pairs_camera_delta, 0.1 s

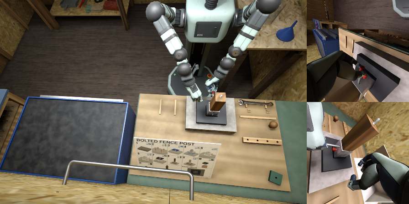R 230 -27 978, 9 38 92, 56 75 -36, 20, tips 14 17 90, 14 62 92, 5 36 62, -8 34 56. L 355 -59 1050, 30 83 48, 90 -7 -44, 3, tips 13 -27 105, 13 -49 105, 6 -38 53, -8 -36 47. Base. Camera 1136, -9 -38 -92

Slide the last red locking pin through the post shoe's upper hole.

R: position x=+0 y=+0 z=+0 grip=-1 thumb thumb_x=+0 thumb_y=+0 thumb_z=+0 index index_x=+0 index_y=+0 index_z=+0 middle middle_x=+0 middle_y=+0 middle_z=+0 ring ring_x=+0 ring_y=+0 ring_z=-1 | L: position x=+0 y=+11 z=-5 grip=-3 thumb thumb_x=+0 thumb_y=-10 thumb_z=-3 index index_x=+2 index_y=+10 index_z=-4 middle middle_x=+0 middle_y=+0 middle_z=+0 ring ring_x=+0 ring_y=+0 ring_z=+0 | base forward=+0 left=+0 turn_left=+0.0
